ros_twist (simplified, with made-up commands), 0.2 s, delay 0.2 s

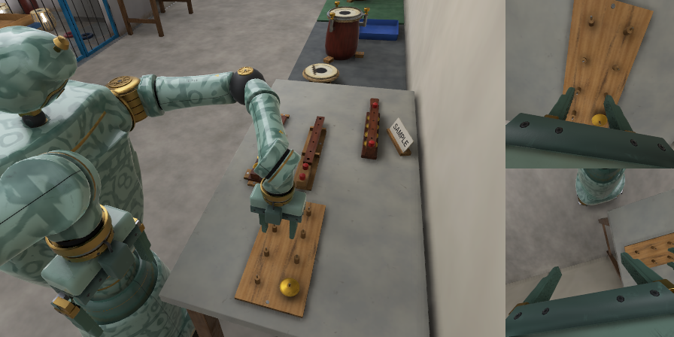R 410 -182 272, 0 0 -100, 0 100 0, 110. L 547 121 89, -1 1 -100, 100 6 -1, 55. Base. Camera 706 -316 713, -32 66 -68, 92 37 -7

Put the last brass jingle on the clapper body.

right_twist: {linear: {x: 0.000, y: 0.000, z: 0.000}, angular: {x: 0.00, y: 0.00, z: 0.00}}
right_gripper: {position: 0.110}
left_twist: {linear: {x: 0.102, y: -0.174, z: -0.079}, angular: {x: 0.00, y: 0.00, z: 0.00}}
left_gripper: {position: 0.055}
cmd_vel: {linear: {x: 0.000, y: 0.000}, angular: {z: 0.00}}
